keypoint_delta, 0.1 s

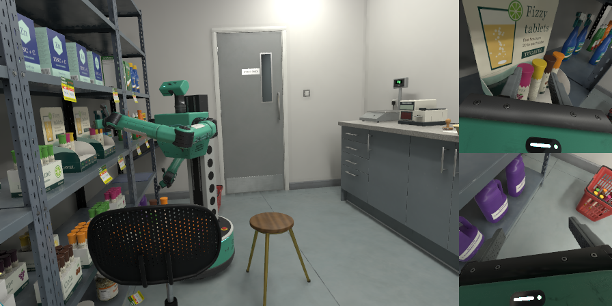R -556 638 2294, -34 57 75, 77 -29 57, 110. L -747 90 1654, -74 14 66, 67 0 75, 46. Base. Camera 1170, -1 17 99, 100 5 0

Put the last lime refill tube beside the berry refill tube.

R500500500 L547495504500500501500500501 B500500500
